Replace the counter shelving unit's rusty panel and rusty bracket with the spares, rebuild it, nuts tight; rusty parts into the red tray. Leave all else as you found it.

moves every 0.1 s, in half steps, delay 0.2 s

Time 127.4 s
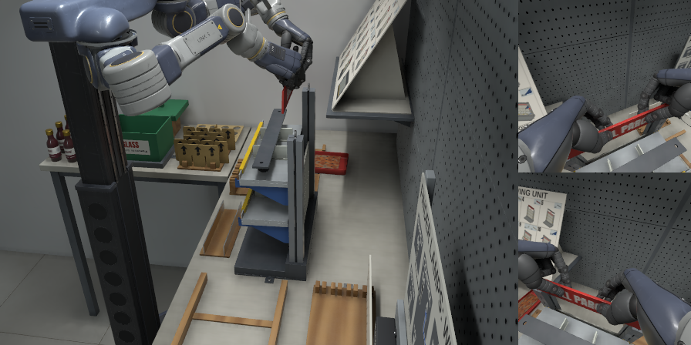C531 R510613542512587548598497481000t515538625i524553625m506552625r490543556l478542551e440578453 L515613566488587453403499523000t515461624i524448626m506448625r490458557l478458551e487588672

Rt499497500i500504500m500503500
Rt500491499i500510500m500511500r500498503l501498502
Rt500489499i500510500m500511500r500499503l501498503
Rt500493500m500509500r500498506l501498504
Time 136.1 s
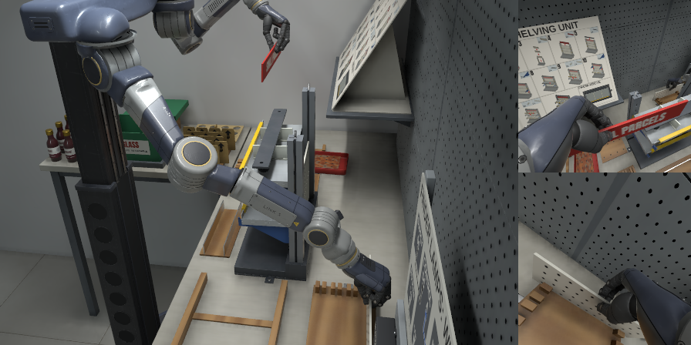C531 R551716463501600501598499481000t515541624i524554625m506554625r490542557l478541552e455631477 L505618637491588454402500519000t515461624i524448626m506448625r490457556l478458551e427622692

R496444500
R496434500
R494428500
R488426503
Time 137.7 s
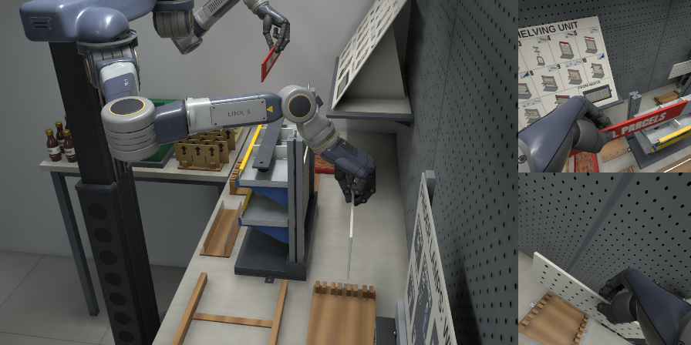C531 R536642467501600500598499481000t515541624i524554625m506554625r490543556l478541551e434595450 L504618637491588454402500519000t515461624i524448626m506448625r490457556l478458551e427622692

R472410554e504452502 Lt508455472i492528484
R474418566e506454504
R475430578e513454509
R476438587
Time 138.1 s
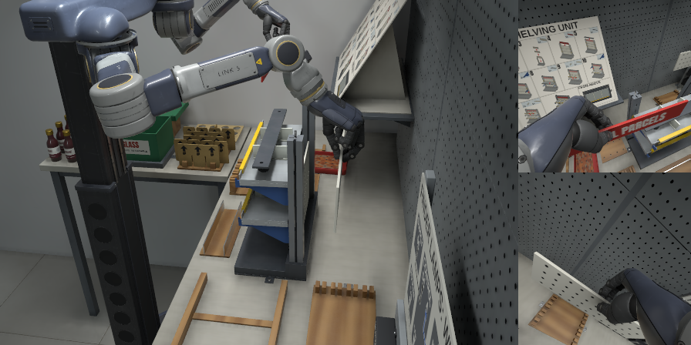C531 R531622478500600500598500481000t515541624i524554625m506554625r490543556l478541551e434584450 L504618637491588454402500519000t515461624i524448626m506448625r490457556l478458551e428622692

R478446593e537484516
R478454597e553506522
R480458597e556502526
R480462597
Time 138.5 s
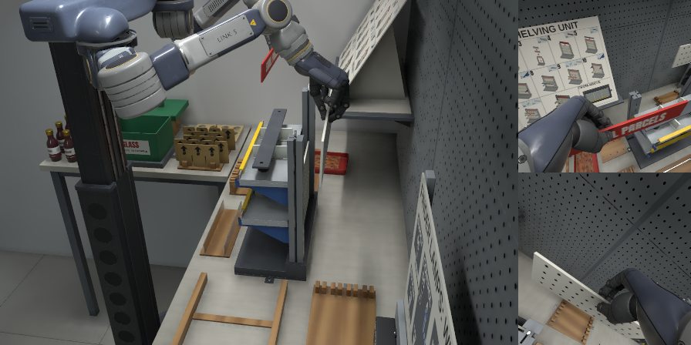C531 R526610498500600500598500481000t515541624i524554625m506554625r490543556l478541551e441579454 L504618637491588454402500519000t515461624i524449626m506448625r490457556l478458551e428622692

R480470595t508544471m497475483
R480480593
R484492591e549476541
R486500587e547476545
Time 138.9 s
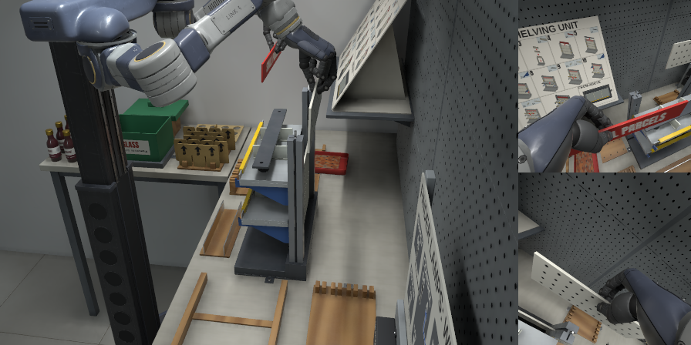C531 R522604519500600500598500481000t515541624i524554625m507554625r490543556l478541551e453575461 L505618637491588454402500519000t515461624i524449626m506448625r490457556l478458551e428622692

R486506585500500498500e547484547
R486510585e549488553
R486512585e548490557
R487512581e544492559
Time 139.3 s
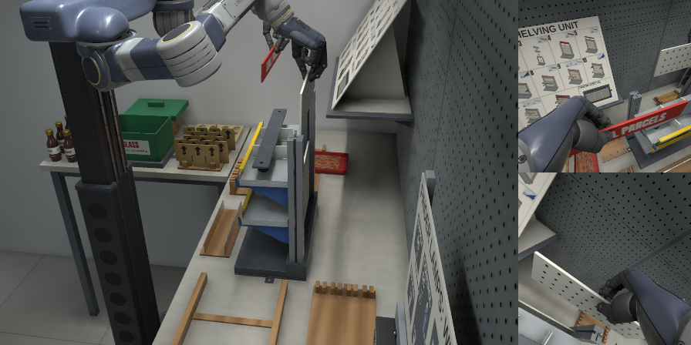C531 R520606539501600500598499481000t515541624i524554625m507554625r490543556l478541551e463570472 L505618637491588454402500519000t515461624i524449626m506448625r490457556l478458551e428622692

R488508565e535496550
R491504547e524496538
R495500522
R496498502
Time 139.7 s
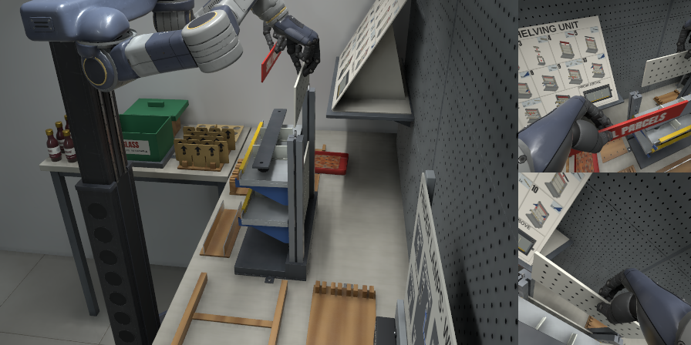C531 R519608554500600500598499481000t515541624i524554625m507554625r490543556l478541551e471569483 L505618637491588453402500519000t515461624i524449626m506448625r490457556l478458551e428622692

hold
hold
R496498500
hold
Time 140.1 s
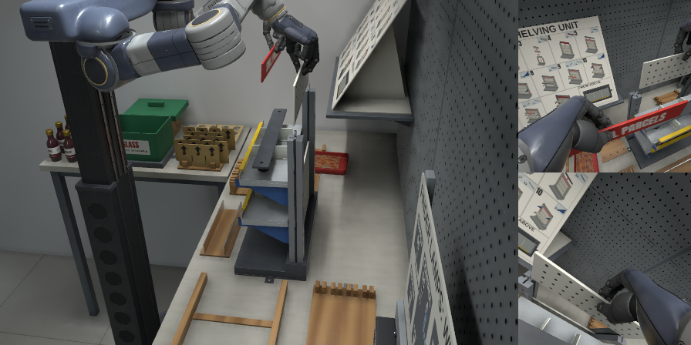C531 R518608554500600500598500481000t515541624i524554625m507554625r490543556l478541551e472569484 L504618637491588454402500519000t515461624i524449626m506448625r490457556l478458551e428622692

R494500500500498496500
R492506499499498492500
R488512499495500488500
R484518503493500482500
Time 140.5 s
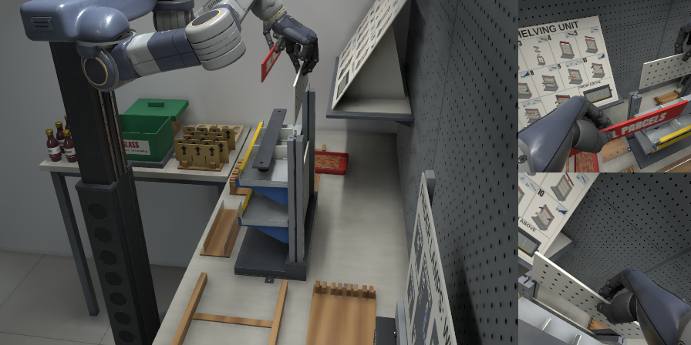C531 R518609555503600499598497482000t515541624i524554625m507554625r490543556l478541551e471569483 L505618637491588453402500519000t515461624i524449626m506448625r490457556l478458551e428622692

R486518503493498482500
R488514503495498486500
R492510501497500490500
R494508500496500496500
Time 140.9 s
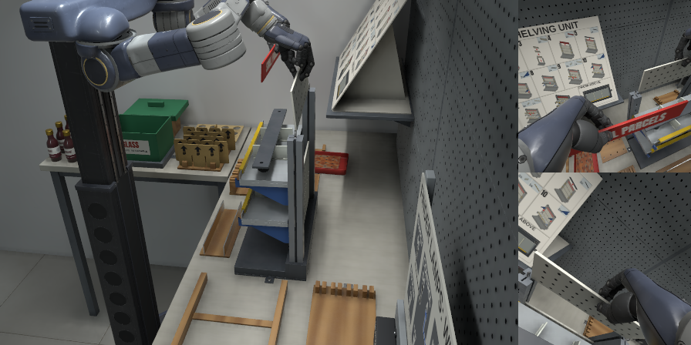C531 R516613556516599495597484483000t515541624i524554625m507554625r490543556l478541551e472569484 L504618637491588453402500519000t515461624i524449626m506448625r490457556l478458551e428622692

R496506498
R494502498
R492500497500498500500
R492500497500496500500
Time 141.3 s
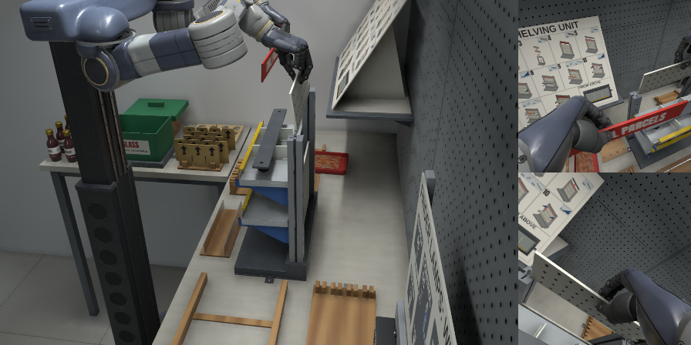C531 R516615556517598493597482483000t515541624i524554625m507554625r490543556l478541551e473569485 L505618637491588453402500519000t515461624i524449626m506448625r490457556l478458551e428622692

hold
R496500498
R498502498
R500502500502502500500
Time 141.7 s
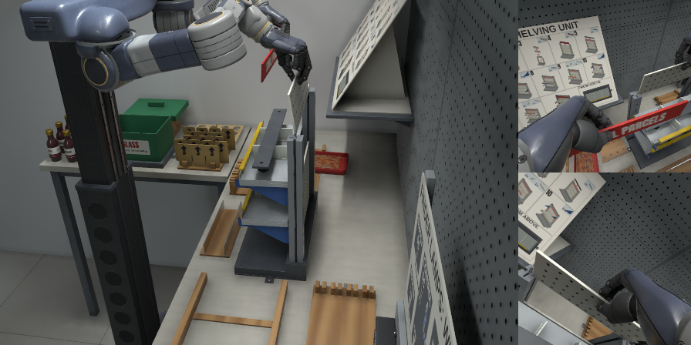C531 R515615556517598493597482485000t516540624i524554625m507553625r490543556l478541551e472570485 L504618637491588453402500519000t515461624i524449626m506448625r490457556l478458551e428622692

R500500500e500498502
R498500498502502498500e498498498
R496500498e498498494
R494500498502502500500
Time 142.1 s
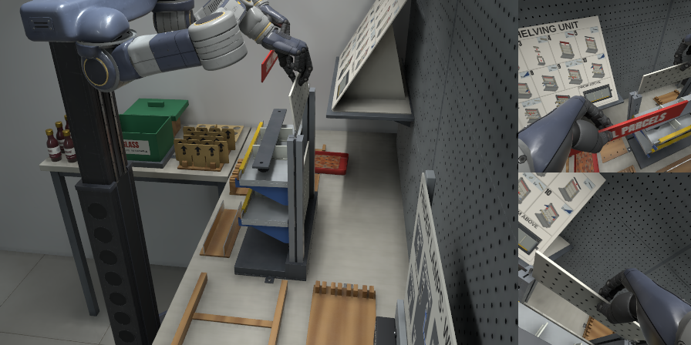C531 R516616556518598494597482484000t516540624i524554625m507554625r490543556l478541551e472570485 L505618637491588453402500519000t515461624i524449626m506448625r490457556l478458551e428622692

R492498497
R492498499500502500500
R494498500500502498500
hold
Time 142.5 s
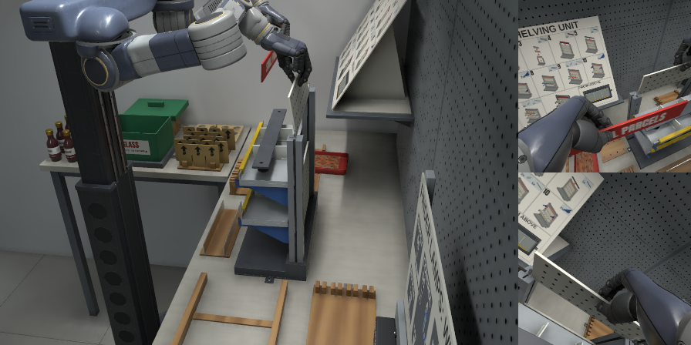C531 R515616556517598494597482482000t516540624i524554625m507554625r490543556l478541551e473569485 L505618637491588453402500519000t515461624i524449626m506448625r490457556l478458551e428622692

R500498496502500504500t507544472m497474482
R508500495505500514500
R515502493505498518500
R517506491505498520500
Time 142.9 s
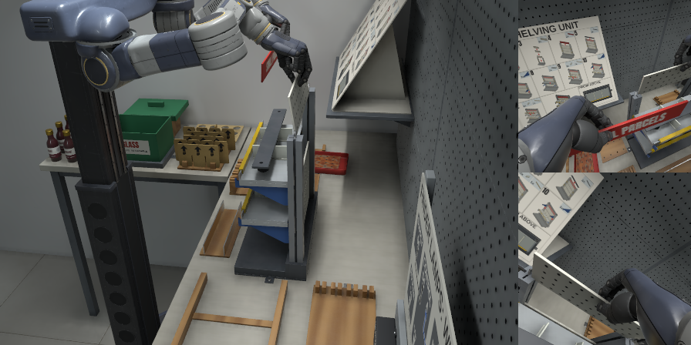C531 R516616556513599496597486482000t515540624i524554625m506554625r490543556l478541551e473570484 L504618637491588453402500519000t515461624i524449626m506448625r490457556l478458551e428622692

R513504493505500514500 Lt509455472i492529483m498521487
R502500494504500506500
hold
hold
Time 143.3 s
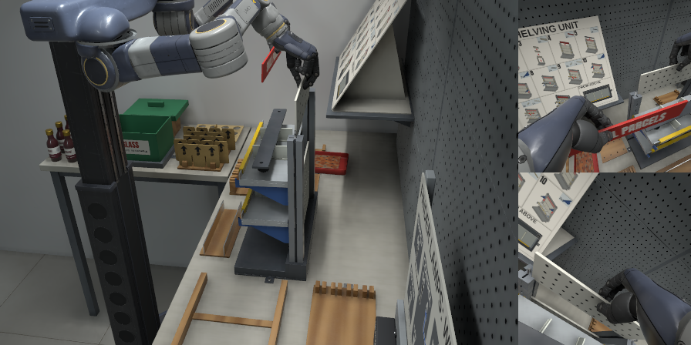C531 R519618555502600499598497483000t515540624i524554625m506553625r490543556l478541551e473573483 L505618637491588453402500519000t515461624i524448626m506448625r490457556l478458551e428622692

R496498500
hold
R498508498
R498522498
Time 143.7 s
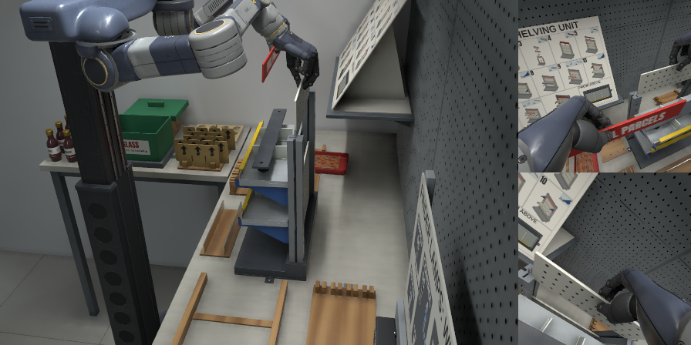C531 R519618555503600499598497483000t515540624i524554625m506553625r490543556l478541551e473573483 L504618637491588453402500519000t515461624i523448626m506448625r490457556l478458551e427622692

R496534498e502510500
R496540498
R496542496
R496542496
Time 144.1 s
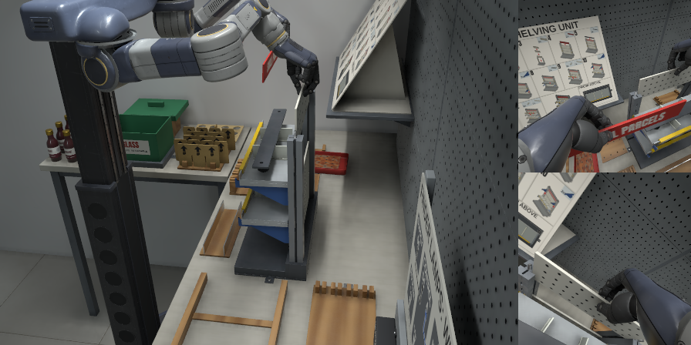C531 R519625555502600499598497483000t515540624i524554625m506553625r490543556l478541551e473576483 L505618637491588453402500519000t515461624i523448626m506448625r490457556l478458551e428622692

R498542498
R498544498
R496542498e504518504
R496542498e502516500
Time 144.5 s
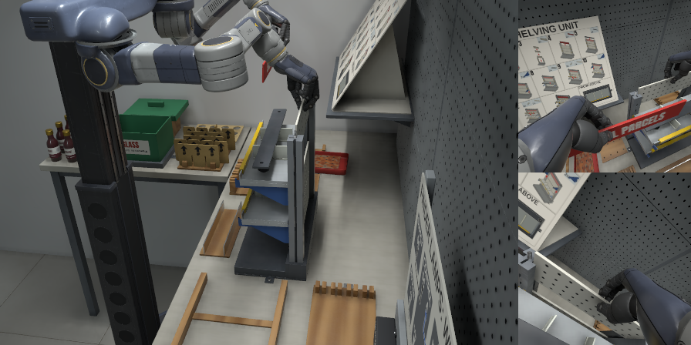C531 R519635555502600499598497483000t515540624i524554625m506553625r490543556l478541551e474582483 L505618637491588453402500519000t515461624i523448626m506448625r490457556l478458551e428622692

R498542498e504522504
R498542498e504522504
R498542498e504518506
R496540496e502522502
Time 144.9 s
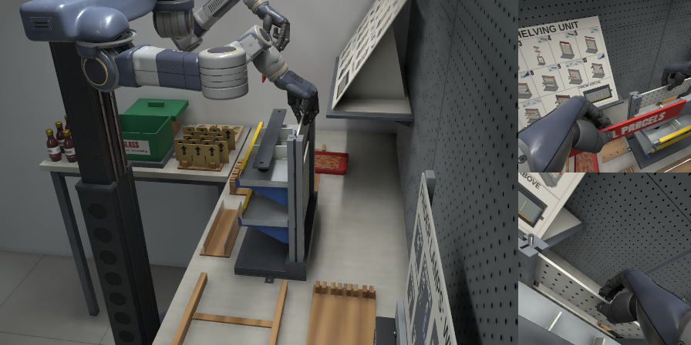C531 R519645555502600499598497483000t515540624i524554625m506553625r490543556l478541551e474586483 L505618637491588453402500519000t515461624i523448626m506448625r490457556l478458551e428622692

R496532496 Lt508456472
R498524498
R498516498
R498512498
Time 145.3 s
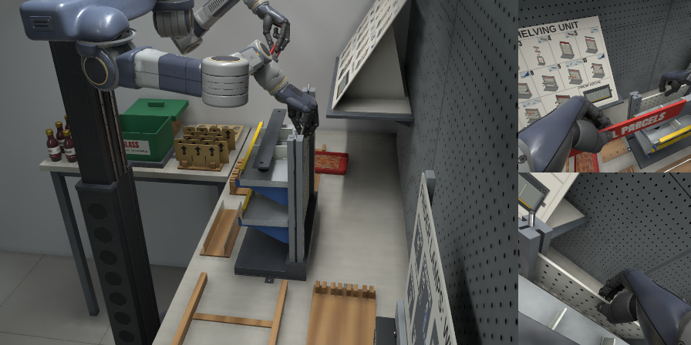C531 R519653555502600499598497483000t515540624i524554625m506553625r490543556l478541551e475590483 L505618637491588453402500519000t515462624i523448626m506448625r490457556l478458551e427622692

R498508498
hold
hold
hold
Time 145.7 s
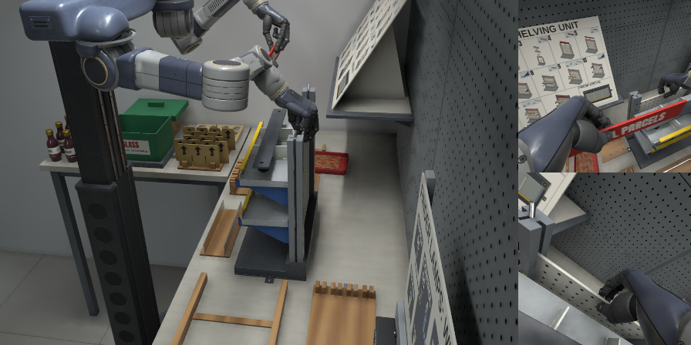C531 R519655555503600499598497483000t515540624i524554625m506553625r490543556l478541551e475591483 L504618637491588453402500519000t515462624i523448626m506448625r490457556l478458551e427622692

R498500498t504531485i496484493m498482489
Rt501508498i499496499m500495498
Rt500499500i499501500m500501500
R496500498t500498500i500503500m500502500
Rt500498499i500504500m500503500
R496500498498500500500t500495499i500505500m500505500r500500501l500500501
Rt500489499i499510500m499511500r500500503l500499504
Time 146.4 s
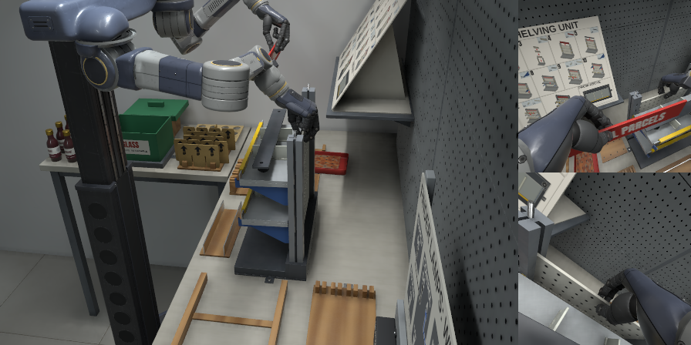C531 R519655555503600499598497483004t515537625i525556625m507555626r490543556l478541551e475591483 L505618637491588453402500519000t515462624i523448626m506448625r490457556l478458551e427622692

R496498498500500500500t500492500i499507500m499508500r500499504l501497504
Rr500498506l501499504
Rm500501500r500499504l500500503
R498494498r500501503l500500503
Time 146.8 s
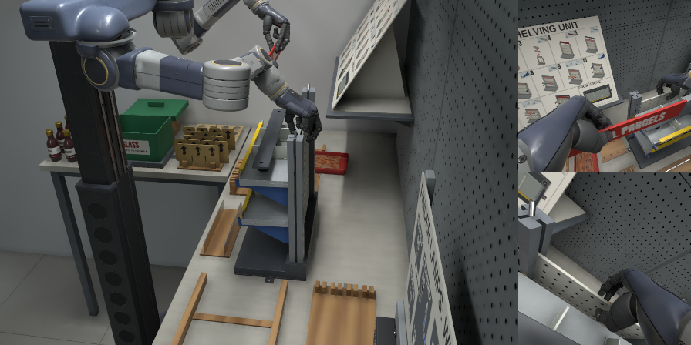C531 R519655554503600498598497483022t515528624i524565625m506565626r490542559l478539554e475591483 L505618637491588453402500519000t515462624i523448626m506448625r490457556l478458551e427622692

R498480498t500501500r500500502
R496460498r500500502l501500502e498476498
R494442496e496464496
R493430491502500500500r500500501l501500501e491464487
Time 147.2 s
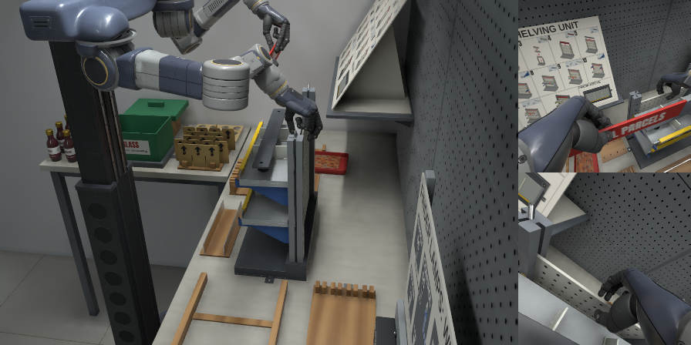C531 R519652554502600499598497483022t515528624i524565625m506566626r490541564l478539558e475589483 L505618637491588453402500519000t515462624i523448626m506448625r490457556l478458551e427622692

R483426481504500500500r500499501e482464477
R474426468508500499500 L499496492
R463430451510500499500r500499501 L501496478e526512496
R454434439512502501500 L505494458500500498500e543516491
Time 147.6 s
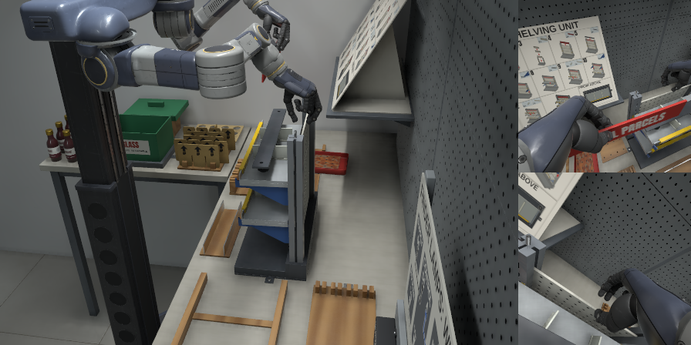C531 R517637552503600501598497482022t515528624i524565625m506566626r490541565l479539559e470581477 L505618637491588453402500519000t515462624i523448626m506448625r490457556l478458551e428622692

R448438432514502501500 L511492433
R449444428514500499500t500494500i500506500m500506500 L516488415500498498500
R447456424512500501500t500485500i500514500m500514500 L518488407500498496500
R443468422508500501500t500484500i500516500m500515500e396516435 L518488403t507456473i492529482m498521487
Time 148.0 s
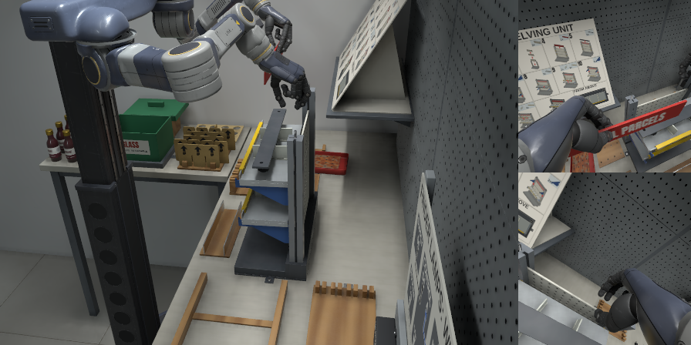C531 R508622539504599510598498481022t515528624i524565625m506566626r490540566l479539559e454579461 L507617626492588453402501519000t515462624i523448626m506448625r490457556l478458551e439622692

R443482418506500500500e386524442 L518488403498500496500
R443496416e381540452 L518488405
R443506416e378550464 L518490403498498496500
R445510418e379550480 L518490405
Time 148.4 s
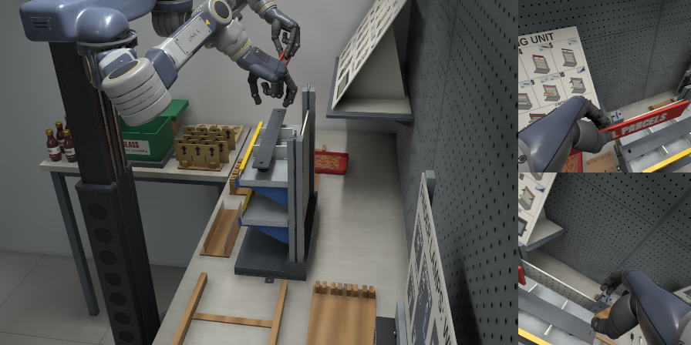C531 R496617522504599516598499481054t515512624i524582625m506581626r490540566l479539559e429585449 L512615605494588453402503518000t515462624i524449626m507448625r490457556l478458551e458614689

R447510420e382552494 L516494413
R453510429e395550505 L515500421498500498500
R463508447e419538509 L515506431498500496500
R476504468 L514512439
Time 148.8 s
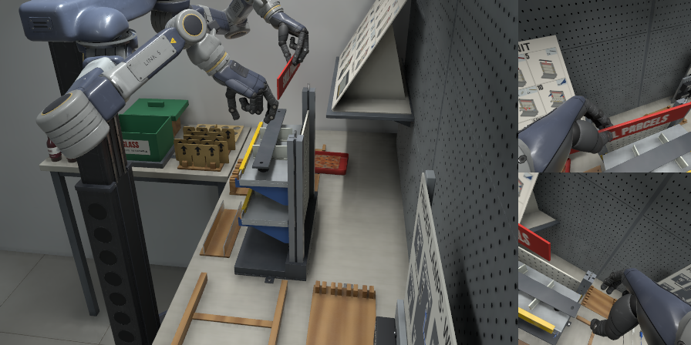C531 R484619504504599516598499481056t515511624i524582625m506582626r490540566l479539559e403597447 L516613584495588453402504518000t515462624i524449626m507448625r490457556l478458551e477606680

R489500487 L512516443
L512518445
L509516455e530492464
R498500502 L504510466e522492473
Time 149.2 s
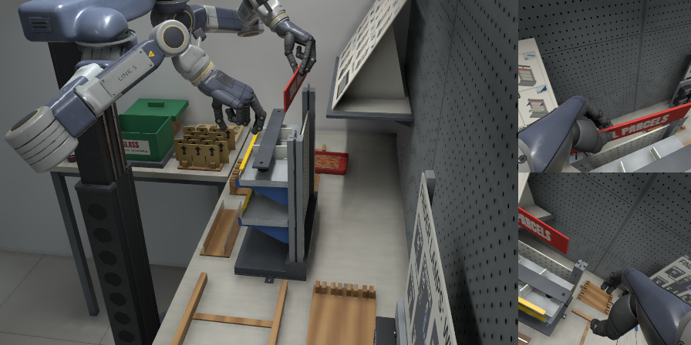C531 R480620498504599516598499481056t515511624i524582625m506582626r490540566l479539559e396600448 L519616570497588453402506518000t515462624i524449626m507448625r490457556l478458551e487605670

L501502486
L496498498
L496498504
hold
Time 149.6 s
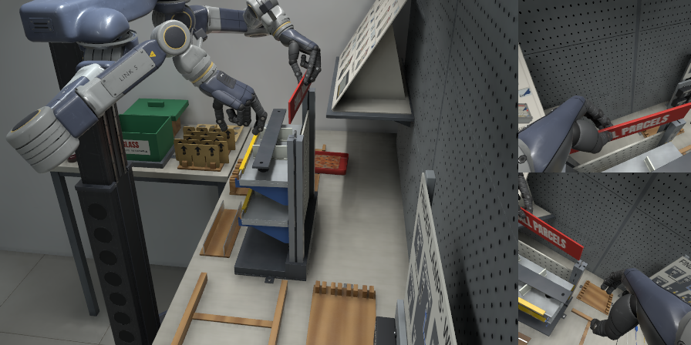C531 R480620498504599516598500481056t515511624i524582625m506582626r490540566l479539559e396600448 L521618564497588452402506518000t515462624i524449626m507448625r490457556l478458551e490604667

hold
hold
R500500502 L500500502
R500500502
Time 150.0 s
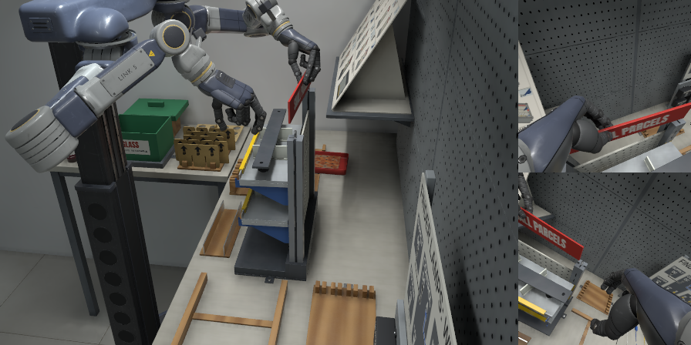C531 R480620498504599516598500481056t515511624i524582625m506582626r490540566l479539559e396600448 L521618564497588452402506518000t515462624i524449626m507448625r490457556l478458551e490604667

L498498504
hold
hold
L496502502500498496500
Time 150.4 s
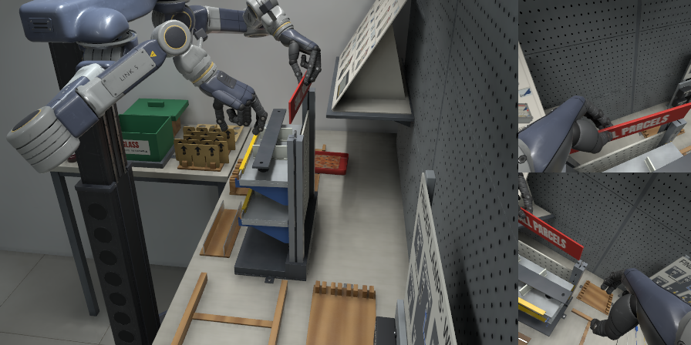C531 R481620498504599516598500481056t515511624i524582625m506582626r490540566l479539559e396600448 L521619564497588452402506518000t515462624i524449626m507448625r490457556l478458551e490605667

L494508502503496492500
L492514501503494488500
L492514503501492486500
L492512503501492486500
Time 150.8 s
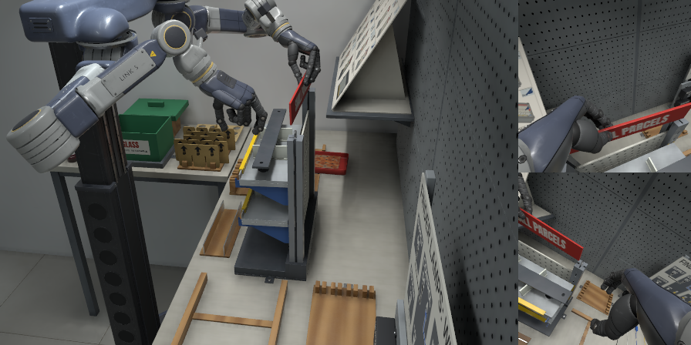C531 R481620498504599516598500481056t515511624i524582625m506582626r490540566l479539559e396600448 L521620564501588453402510516000t515462624i524449626m507448625r490457556l478458551e490605667

L494508504501494490500
L496504502500498494500
Lt509456472i492528483m497522486
hold
